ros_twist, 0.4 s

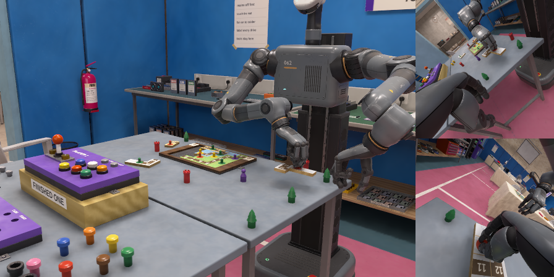R 406 138 80, 1 5 -100, 19 98 5, 0, tips 17 42 122, 25 58 125, 6 49 121, -13 40 61. L 592 397 120, 0 -1 -100, 17 99 -1, 34, tips 17 -21 123, 26 -72 125, 6 -72 125, -13 -40 66. Base. Camera 1618 741 511, -74 -62 -25, -64 77 0

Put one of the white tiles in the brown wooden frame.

right_twist: {linear: {x: -0.012, y: -0.212, z: 0.069}, angular: {x: 0.05, y: 0.00, z: 0.50}}
right_gripper: {position: 0.000}
right_thumb: {thumb_x: 0.000, thumb_y: 0.000, thumb_z: 0.000}
right_index: {index_x: 0.000, index_y: -0.002, index_z: -0.004}
right_middle: {middle_x: 0.000, middle_y: 0.006, middle_z: 0.001}
right_ring: {ring_x: 0.000, ring_y: 0.003, ring_z: -0.008}
left_twist: {linear: {x: 0.000, y: 0.000, z: 0.000}, angular: {x: 0.00, y: 0.00, z: 0.00}}
left_gripper: {position: 0.035}
left_thumb: {thumb_x: 0.000, thumb_y: 0.000, thumb_z: 0.000}
left_index: {index_x: 0.000, index_y: 0.000, index_z: 0.000}
left_middle: {middle_x: 0.000, middle_y: 0.000, middle_z: 0.000}
left_ring: {ring_x: 0.000, ring_y: 0.000, ring_z: 0.000}
cmd_vel: {linear: {x: 0.000, y: 0.000}, angular: {z: 0.000}}
